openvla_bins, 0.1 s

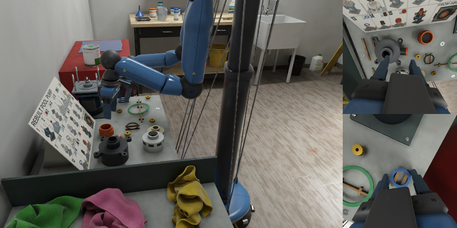R -292 -94 1547, -26 93 26, -70 -37 61, 63. L -252 -8 1062, -13 86 50, 12 -48 87, 56. Base. Camera 724, 1 -86 -50

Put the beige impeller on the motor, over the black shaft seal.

128 123 125 130 129 126 171 133 128 133 128 128 128 152 128 128 128
